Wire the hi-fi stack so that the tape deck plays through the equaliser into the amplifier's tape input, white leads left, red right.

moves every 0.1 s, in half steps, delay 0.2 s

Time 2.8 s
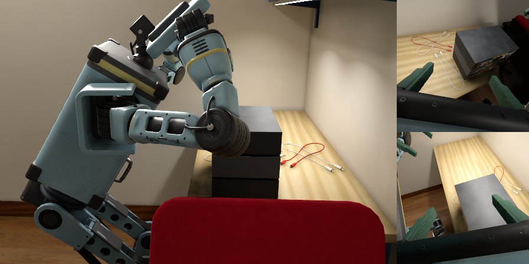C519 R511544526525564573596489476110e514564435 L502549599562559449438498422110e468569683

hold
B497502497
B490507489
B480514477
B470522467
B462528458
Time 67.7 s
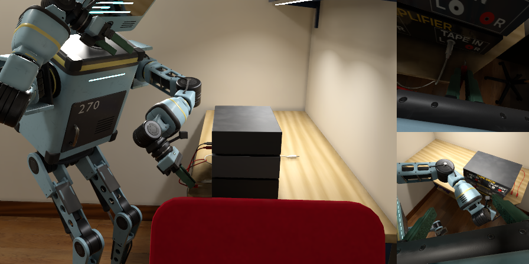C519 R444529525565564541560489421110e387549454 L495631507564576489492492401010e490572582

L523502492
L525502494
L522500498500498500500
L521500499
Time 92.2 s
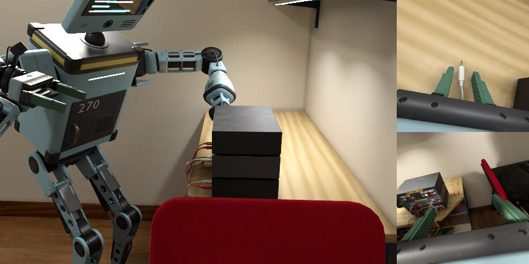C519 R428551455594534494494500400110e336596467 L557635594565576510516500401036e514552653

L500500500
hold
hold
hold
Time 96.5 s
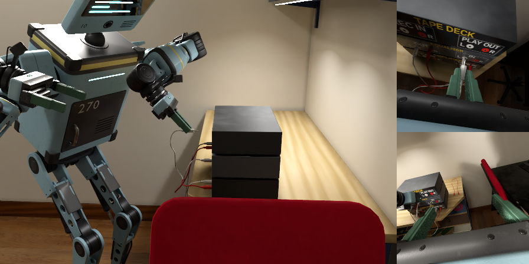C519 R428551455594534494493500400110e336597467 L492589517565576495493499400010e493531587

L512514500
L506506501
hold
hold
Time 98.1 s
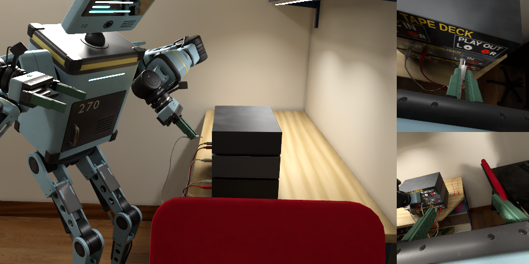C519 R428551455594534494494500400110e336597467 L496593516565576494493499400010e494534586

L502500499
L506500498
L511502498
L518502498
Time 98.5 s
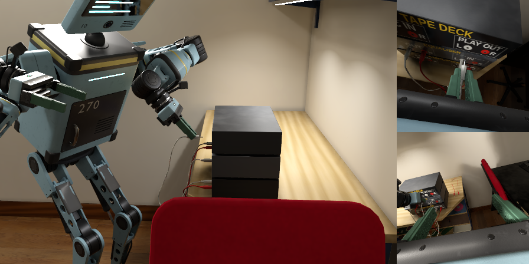C519 R428551455594534494494500400110e336597467 L496593516565576494493499400010e494534586

L525502498
L525502498
L521502496
L517500496
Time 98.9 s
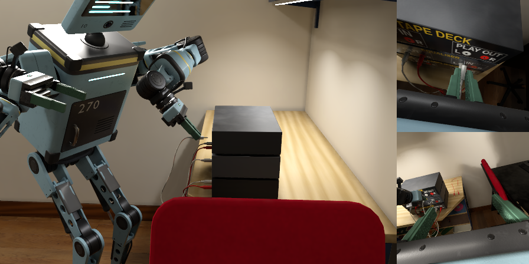C519 R428551455594534494494500400110e336597467 L500594515565576495493499400010e495535587

L516500499
L512500500
L509500499
hold
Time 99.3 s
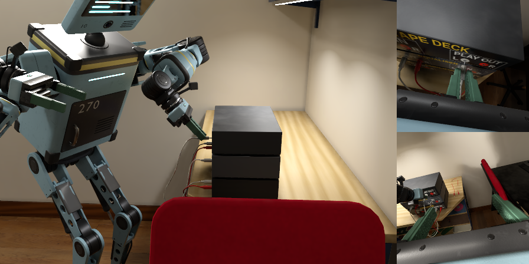C519 R428551455594534494494500400110e336597467 L504594515565576494493499400010e496535588

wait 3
L509500499
L516500499
L519500500
L519500500
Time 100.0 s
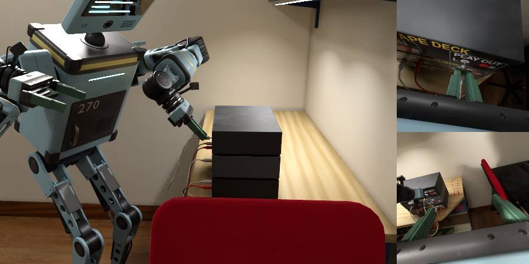C519 R428551455594534494494500400110e336597467 L505594515565576495493499400010e496535588

L522500500501500497500
L522500500
L522500500
hold
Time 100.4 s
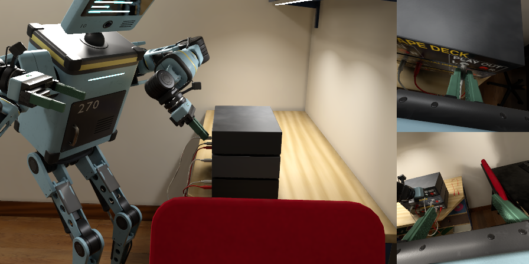C519 R428551455594534494494500400110e336597467 L506594515564577494493499400010e496536589

hold
hold
L507500500
L500500500
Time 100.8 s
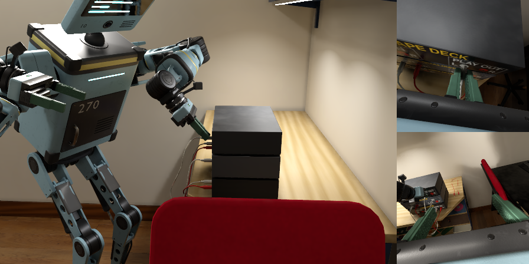C519 R428551455594534494494500400110e336597467 L507594515564576494492499400010e497536589

L498500501
hold
hold
hold
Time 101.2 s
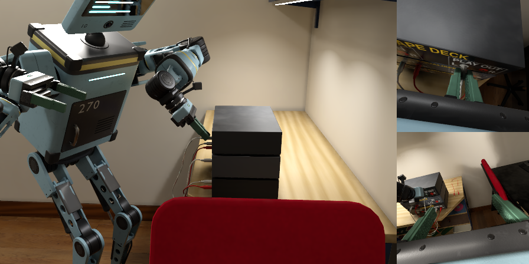C519 R429551455594534494494500400110e336597467 L507594515565576495493499400010e496535589

hold
L498500501500500500516
hold
hold
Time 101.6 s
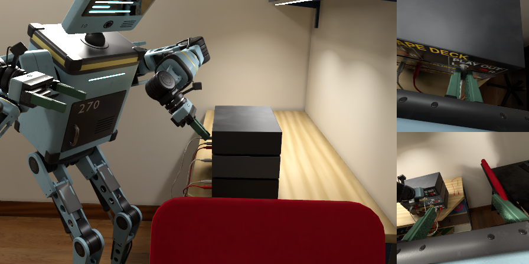C519 R429551455594534494494500400110e336597467 L507594515565576494493499400010e496535589

hold
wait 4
L500498500
L496494500
L487486501
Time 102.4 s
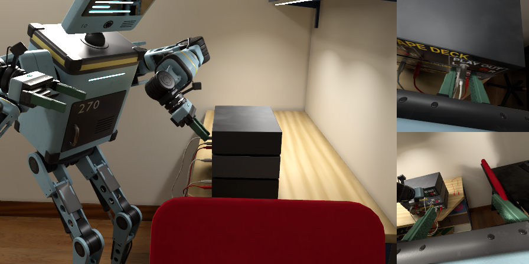C519 R428551455594534494494500400110e336597467 L507594515565576494493499400026e496535589

L475474502
L465462505
L457448515e489462502
L452438526
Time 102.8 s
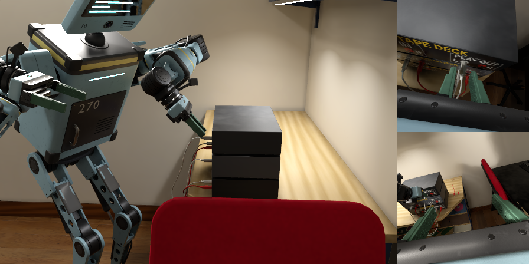C519 R429551455594534494494500400110e336597467 L503590515565576494493499400026e496534589

L458430538e495446522
L470436554e495432536
L491444567501498497500e505438553
L511456581e520458568
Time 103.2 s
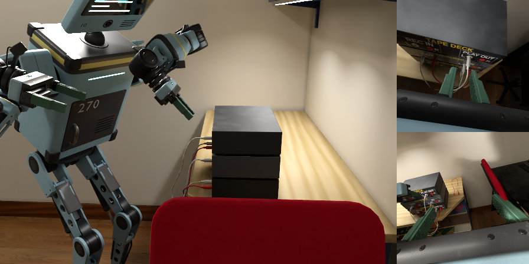C519 R428551455594534494494500400110e336597467 L494576522565576494492499400026e494524591

L529466591501498497500
L539474596502500496500
L542478599501500494500
L542476599
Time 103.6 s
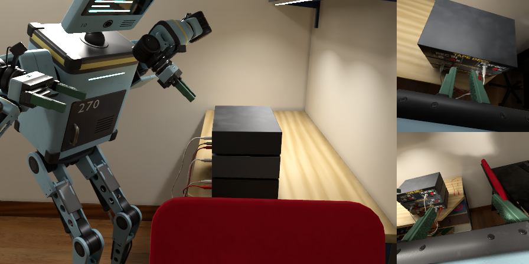C519 R428551455594534494494500400110e336597467 L496568537567574494493499400026e498514606

L540476597501498497500e518492607
L542476596501498494500e509494608
L542476596501498494500e506504610
L540476597501500494500e505518613
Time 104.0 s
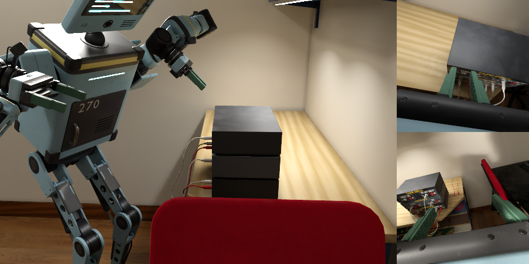C519 R428551455594534494494500400110e336597467 L506562561570571494493499400026e504512628

L540476597e500528616
L541478595501498497500
L536478586501498494500
L529480572
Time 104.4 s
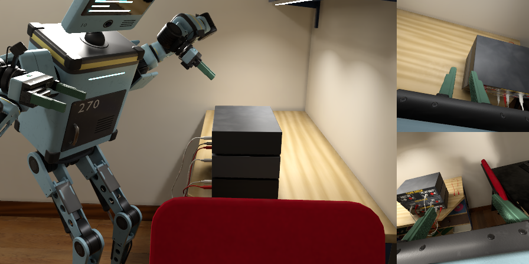C519 R428551455594534494494500400110e336597467 L515557582572569494493499400026e505515653

L521488548
L514494529501498497500
L506496513
hold
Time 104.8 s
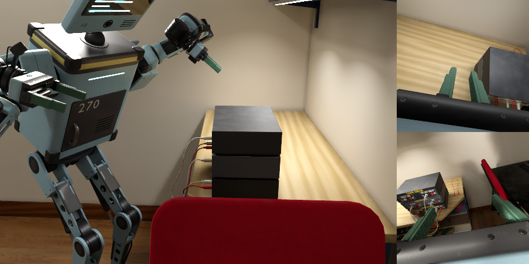C519 R428551455594534494494500400110e336597467 L521553595574567495493500400026e502522671

L500500500
hold
B500500501
B502499506
B504497514
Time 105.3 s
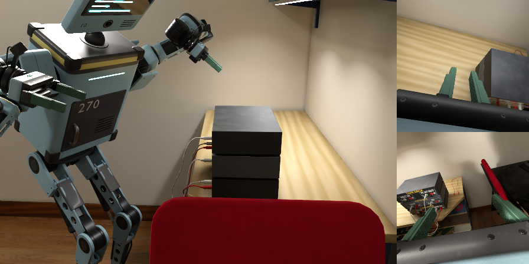C519 R429551455594534494494500400110e336597467 L521553596574567496494500400026e501523673

B507495524
B510494535
B512493544
B514491552
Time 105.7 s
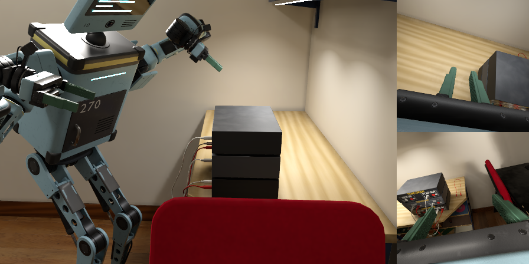C519 R437551455594534499499500400110e342597464 L522553601575567500499500400026e499523676

B517490559
B519489565
B520488571
B521487575
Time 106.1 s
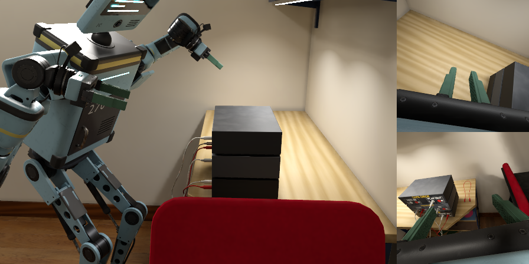C519 R462551459593534514515500401110e365596453 L522553617574567512516500401026e489523686

B522487578
B523487580
B523487582
B523487580
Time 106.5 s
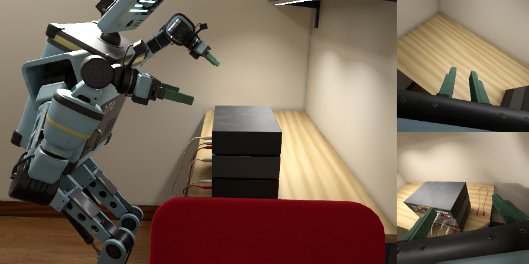C519 R496551471587534535537500407110e402596443 L519553639569567528538500407026e471523698

B523487579
B522487576
B520488571
B518489566
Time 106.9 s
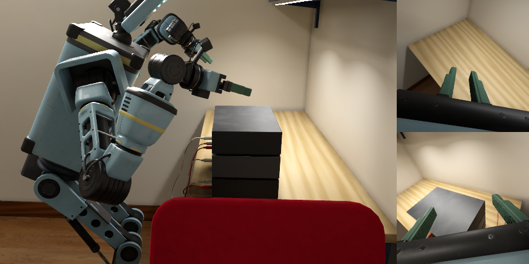C519 R525551489578534553556500417110e444596442 L511553658562567542556500417026e449523706

B516490559
B515491552
B513492544
B510494535
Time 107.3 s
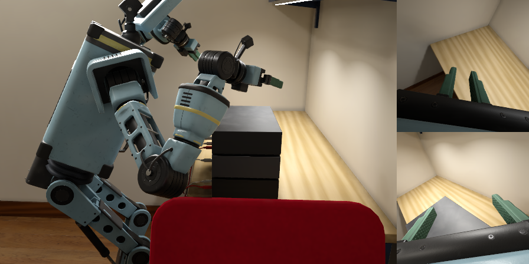C519 R550551514564534569573500432110e478596449 L499553676551567555573500432026e429523709

B507495526
B504497516
hold
hold
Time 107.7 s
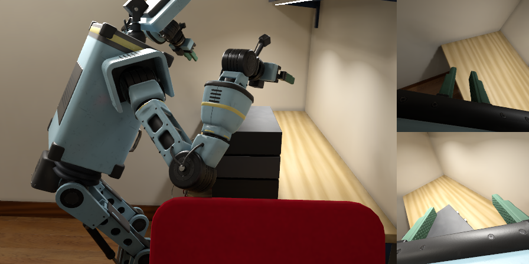C519 R559551527557534575579500439110e496597456 L493553682545567559580500439026e419523709

hold
hold
hold
E498500
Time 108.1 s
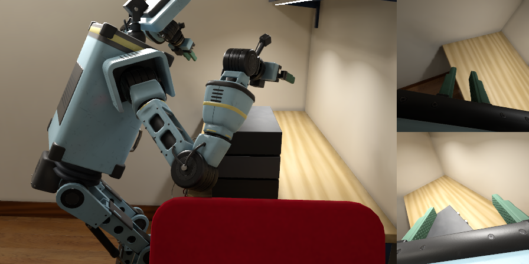C519 R559551527557534575580500439110e498597457 L492553683545567560580500440026e418523708

E484502
E457504
E423508
E391511
E368513
